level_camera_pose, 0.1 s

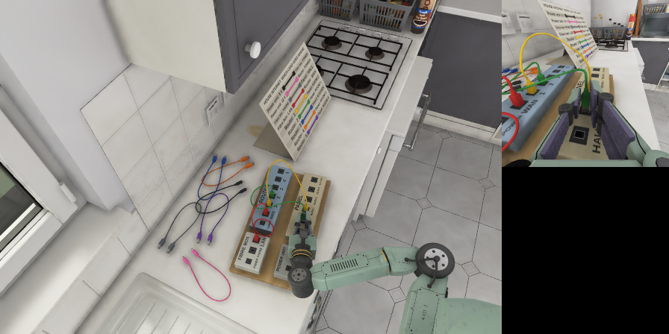R 110 1106 636, 11 22 97, 99 2 -12, 14. Base. Camera 1197, -5 79 61, 100 6 0
R528777409511522597599502488014 B500500500

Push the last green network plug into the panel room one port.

R528778409511523597599502488000
